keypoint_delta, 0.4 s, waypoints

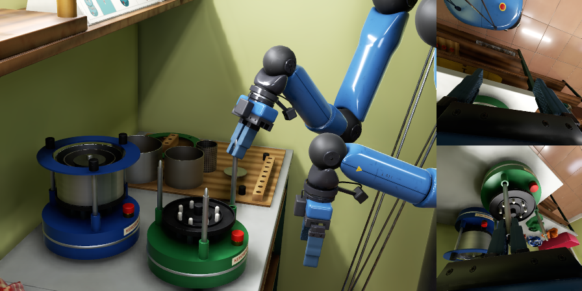R 64 462 1164, -39 88 -26, 55 0 -83, 11. L 226 619 1021, -6 100 0, -8 0 -100, 94. Base. Camera 719, 2 36 93, 100 -5 0

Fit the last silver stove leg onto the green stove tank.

R500506500505500491493500509 L500500500 B500500500
